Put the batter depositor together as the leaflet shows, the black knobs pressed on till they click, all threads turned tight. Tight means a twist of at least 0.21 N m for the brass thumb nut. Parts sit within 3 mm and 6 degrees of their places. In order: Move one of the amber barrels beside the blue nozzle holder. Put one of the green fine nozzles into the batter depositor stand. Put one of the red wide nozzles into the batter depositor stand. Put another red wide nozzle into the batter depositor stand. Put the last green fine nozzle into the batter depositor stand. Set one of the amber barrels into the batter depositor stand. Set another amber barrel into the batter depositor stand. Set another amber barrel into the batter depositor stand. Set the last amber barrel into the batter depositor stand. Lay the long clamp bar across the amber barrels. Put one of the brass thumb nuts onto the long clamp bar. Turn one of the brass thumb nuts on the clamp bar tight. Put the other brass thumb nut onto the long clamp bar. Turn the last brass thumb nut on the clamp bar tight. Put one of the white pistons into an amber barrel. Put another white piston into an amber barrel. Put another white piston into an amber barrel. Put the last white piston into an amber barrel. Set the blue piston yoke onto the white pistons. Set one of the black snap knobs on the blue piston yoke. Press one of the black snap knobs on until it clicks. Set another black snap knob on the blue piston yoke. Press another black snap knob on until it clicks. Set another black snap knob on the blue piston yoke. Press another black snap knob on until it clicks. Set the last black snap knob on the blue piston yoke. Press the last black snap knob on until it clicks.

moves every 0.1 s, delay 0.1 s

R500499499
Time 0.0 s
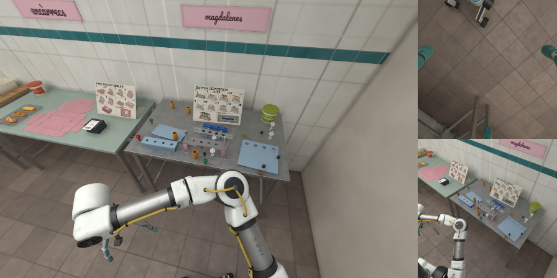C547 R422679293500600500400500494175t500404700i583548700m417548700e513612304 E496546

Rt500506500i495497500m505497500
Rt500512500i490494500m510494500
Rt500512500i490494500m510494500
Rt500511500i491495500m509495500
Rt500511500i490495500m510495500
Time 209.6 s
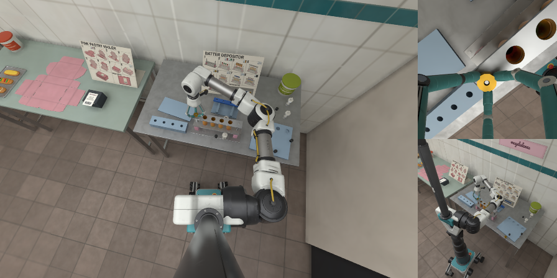C569 R477728379500600500503500400022t500482697i514508698m486509698e556665340 E500569

R498498500500537500500
R498498500500537500500i462477479m534474480e499507499
R498498500500538500500
R498498500501538500500
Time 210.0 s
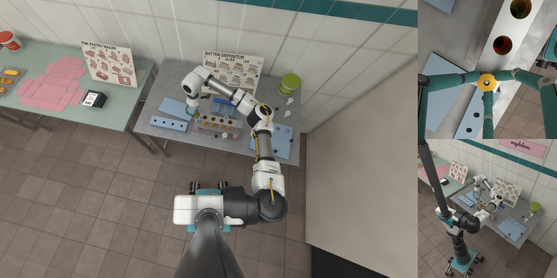C569 R478728379500600500462500407022t500482697i515507698m486510698e556666339 E500569

R499498500501538500500i461479479m532473481
R499498500501537500500
R500498499500538500500i459482479m529470481
R500498499500534500500
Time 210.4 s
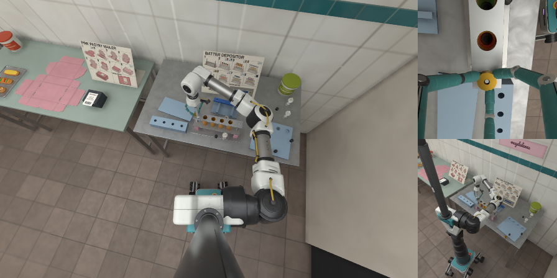C569 R477728379500600500428500431022t500481697i517505698m489511697e556667339 E500569

R500498499500526500500i458484479m527468481
R500498498500519500500
R499499497500495500500t501529489i455486479m528471482
R499499497t501529489i455487479m529474483
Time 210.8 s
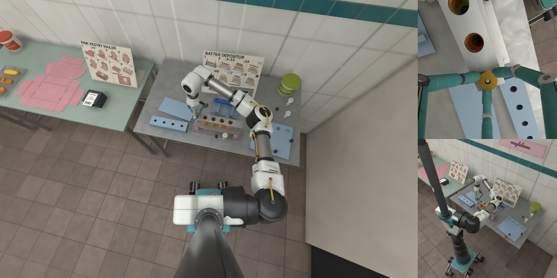C569 R478728379500600500410500457022t500482697i519504698m487507697e556668339 E500569

hold
hold
Rt501529489i455485478m531476482
R499499498500502500500
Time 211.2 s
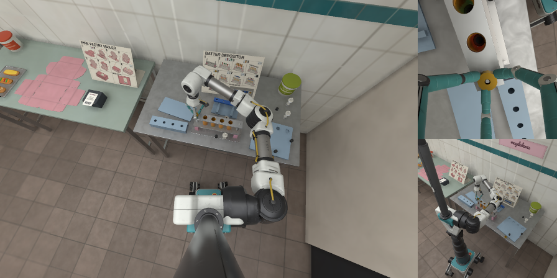C569 R478728379500600500414500449022t500482697i517506698m486505697e556668339 E500569

R499499498500507500500
R499499498500510500500
R499499498500509500500t501529489i455486478m531477482
Rt501528489
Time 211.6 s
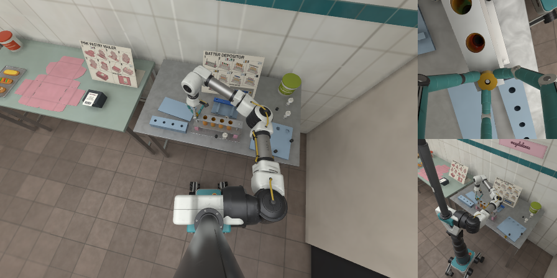C569 R478728379500600500412500453022t500482697i518506698m486506697e556668339 E500569

Rt501528489i454487478
Rt501528489i454488478
Rt501528489
Rt501524491i460488482m527479486
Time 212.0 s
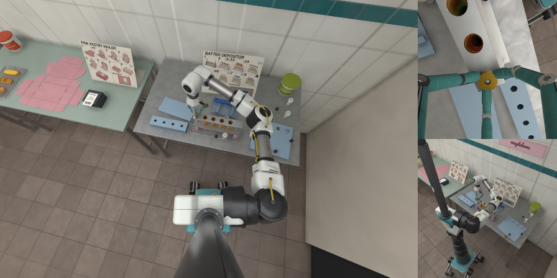C569 R478728379500600500410500457022t500482697i518506698m487507697e556668339 E500569

Rt501510497i482495495m511491495
Rt500499500i500500501m499500500
Rt500499500i501501500m499500500
Rt500499500m499500500
R499499498t500499500i501502500m499500500
Rt500498500i503502500m497501500
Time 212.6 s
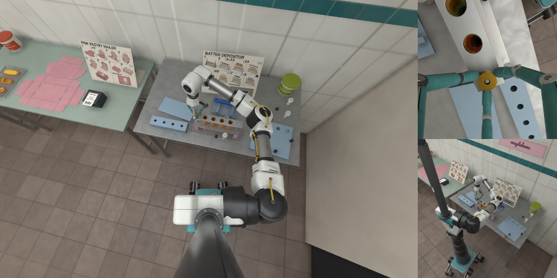C569 R478728379500600500410500457027t500479698i520506699m484508698e556668339 E500569

Rt500498500i502502500
hold
Rt500499500i501502500m497502500
Rt500498501i502503501m496503501
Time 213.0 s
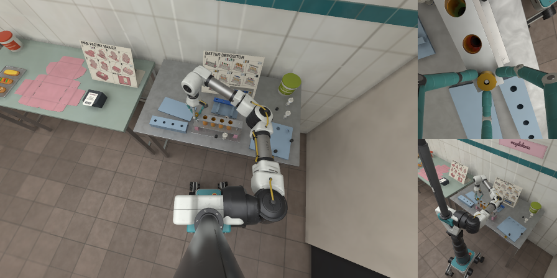C569 R478728379500600500410500457032t500477698i522508699m482509698e556668339 E500569

Rt500497501i502504500m496503501
R499498499t500497501i501503500m497503501
R499494499i500502500
R500487498t500499501
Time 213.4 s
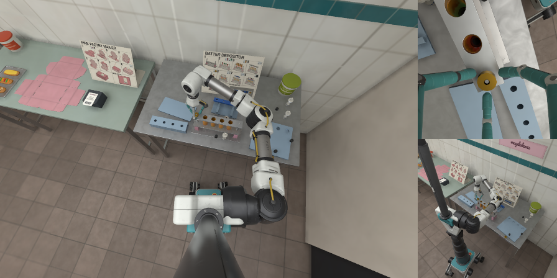C569 R478728379500600500410500457041t500473699i524513699m477513699e556668339 E500569

R509480494
R521474488500501499500e523487499
R537479480500502499500e541484496
R550489473500503499500
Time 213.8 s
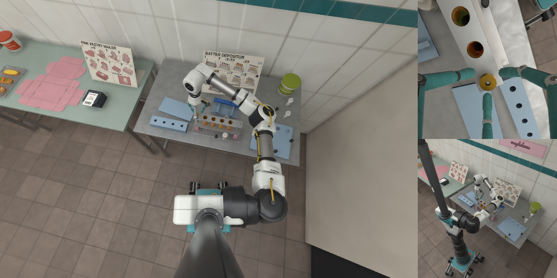C569 R482722377500600500409500458042t500473700i524513699m477514699e560666339 E500569

R559499469500503500500
R563503467499503500500
R563504466499503500500
R563504466499503499500
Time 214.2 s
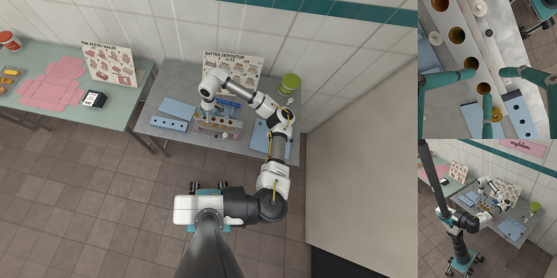C569 R501721368500600501408500461042t500473700i524513699m477514699e579664335 E500569

R562504466499503499500
R562504466499503499500
R562504467499503499500
R563505467499504499500
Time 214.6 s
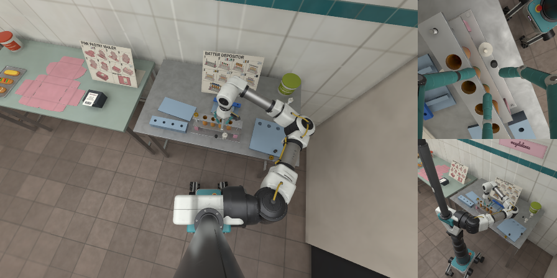C569 R521723358500600501407500464042t500473700i524513699m477514699e599666325 E500569

R562509467
R561514467499503500500
R560519468500503500500
R559525469500503500500
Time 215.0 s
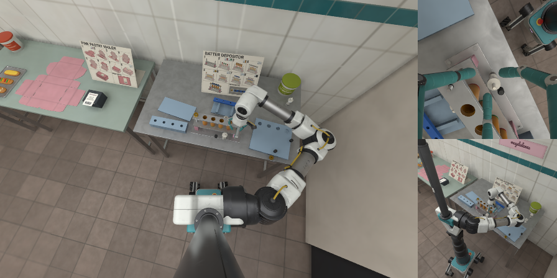C569 R541727347500600500405500467042t500473700i524513699m477514699e617667309 E500569

R557528469500503499500
R556530470500503499500
R556530470500503499500
R556531470500503500500
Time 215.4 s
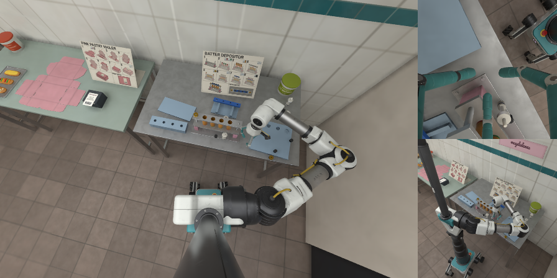C569 R560736338500600501404501471042t500473700i524513699m477514699e630666289 E500569

R556531470500503500500
R557531470500503500500
R557530470500503500500
R557530470
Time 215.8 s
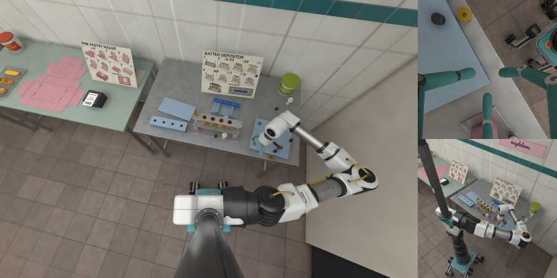C569 R578747329500600501403500474042t500473700i524513699m477514699e639662268 E500569

R554528471500503500500
R550526474
R540521479501502499500
R528515485
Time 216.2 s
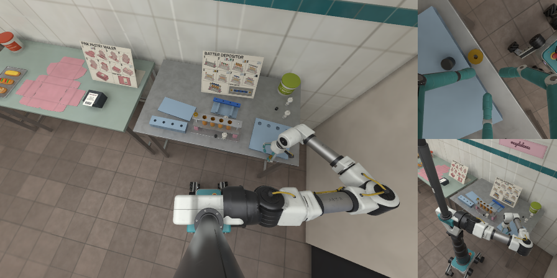C569 R596756320500600500403500477042t500473700i524513699m477514699e642654252 E500569

R516508490501501499500
R507503495
hold
hold
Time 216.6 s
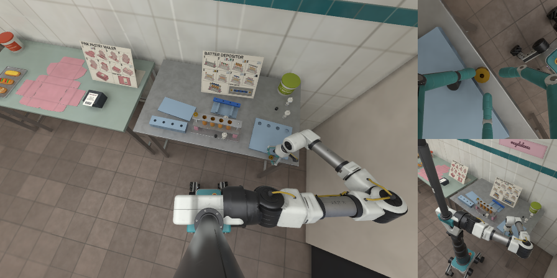C569 R601759317500600501402501478042t500473700i524513699m477514699e642650246 E500569

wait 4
R498499500
hold
hold
R498498499
hold
hold
R500503502499500500500t500502500
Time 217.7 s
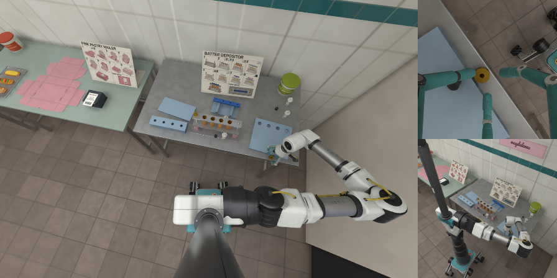C569 R601759317501600501402501478042t500473700i524513699m477514699e642650246 E500569

R501509504499500501500t500503499i497499499m503498499
R501516505499499501500t500509497i489494497m511494497
R500520504t500502500i499499500m501499500
R499519502t500506499i493496499m507496499
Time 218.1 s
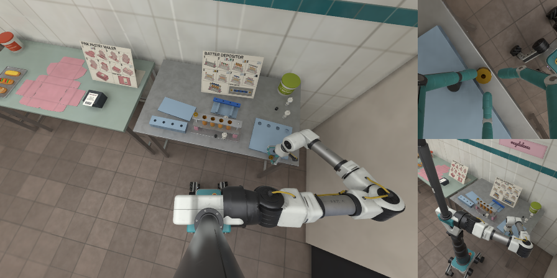C569 R602762318500600500402500478032t500477698i519511698m481511698e642652248 E500569

R499516500500500500500t500495502i505503502m495503502
hold
hold
hold
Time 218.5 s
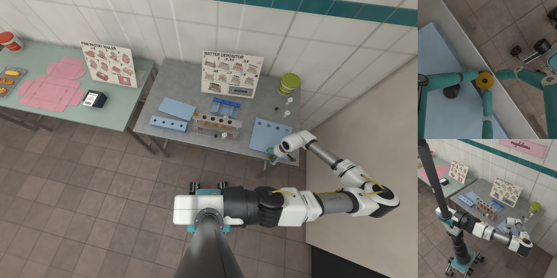C569 R602768319499600500403499477034t500476699i520511699m480512699e642654251 E500569

Rt500503500i498499500m502499500
Rt500506500i496498500m504498500
hold
Rt500506499i496498500m504498500
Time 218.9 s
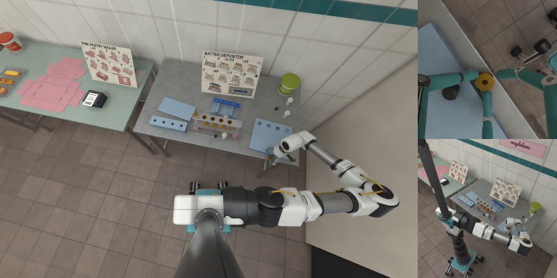C569 R602768319499600500403499477031t500479700i519511699m481511699e642654251 E500569

Rt500500499i496498500m499500500
Rt500499500i496498500m499500500
Rt500505499i495497498m506495498
Rt500511497i490494496m513492496
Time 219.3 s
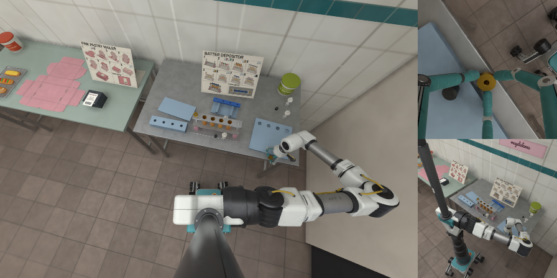C569 R602768319499600500403499477027t500480699i515509699m481511699e642654251 E500569

Rt500511497i490494496
Rt500511497i488493496m515491495
R498499499t500512496i485492494m517489493
Rt500512496
